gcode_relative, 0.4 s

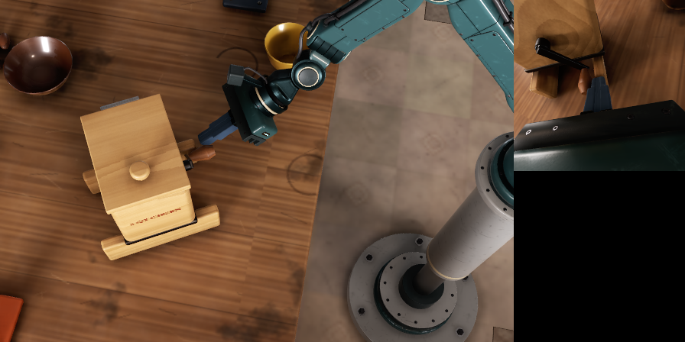R 559 35 72, 71 41 -57, 50 -87 0, 0. Camera 389 527 1084, 7 -40 -91, -98 -18 1

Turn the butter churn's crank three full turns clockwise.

G91 G1 X-42.5 Y73.4 Z-9.0 A0.0 B0.0 C0.0 S1.3
